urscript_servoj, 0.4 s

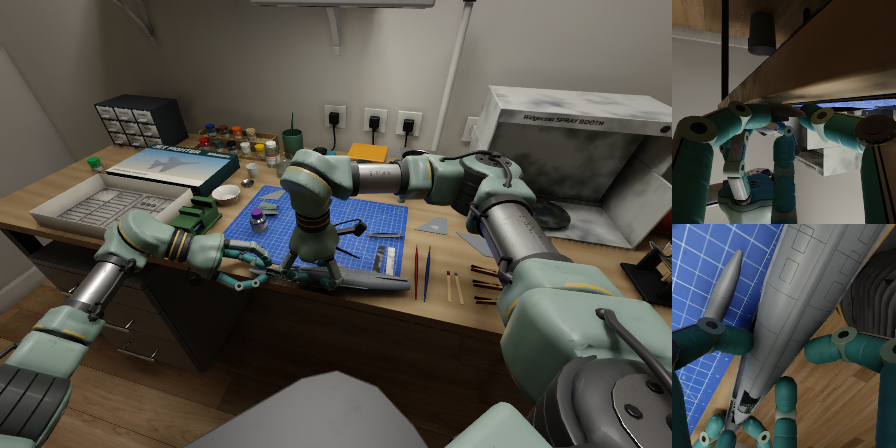R joints 84 44 -83 113 -132 115 74, 458 -205 25, 0 0 -100, -71 70 0, 39, tips 0 -33 133, 20 14 132, -21 14 131. L joints 63 5 -53 54 -104 98 16, 541 -117 25, -32 -80 -50, 90 -8 -43, 24, tips 0 21 146, 18 -10 146, -15 -9 145. Torso joints 198. Camera 100 -44 494, 67 -39 -64, -50 -87 0
servoj([1.4635, 0.7726, -1.4526, 1.9659, -2.2977, 2.0083, 1.2978]) # right
rq_move(186) # right
set_thumb([0.000, -0.033, 0.133]) # right
set_index([0.020, 0.014, 0.132]) # right
set_middle([-0.021, 0.014, 0.131]) # right
servoj([1.1053, 0.0821, -0.9183, 0.9407, -1.8233, 1.7018, 0.2720]) # left
rq_move(213) # left
set_thumb([0.000, 0.021, 0.146]) # left
set_index([0.018, -0.010, 0.146]) # left
set_middle([-0.015, -0.009, 0.145]) # left
set_torso([0.198])

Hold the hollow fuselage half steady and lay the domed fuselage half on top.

servoj([1.4597, 0.7358, -1.4550, 1.9371, -2.3026, 2.0055, 1.3067]) # right
rq_move(212) # right
set_thumb([0.000, -0.028, 0.131]) # right
set_index([0.018, 0.010, 0.130]) # right
set_middle([-0.020, 0.012, 0.130]) # right
servoj([1.1053, 0.0820, -0.9183, 0.9416, -1.8234, 1.7014, 0.2729]) # left
rq_move(217) # left
set_thumb([0.000, 0.020, 0.145]) # left
set_index([0.016, -0.008, 0.145]) # left
set_middle([-0.016, -0.009, 0.145]) # left
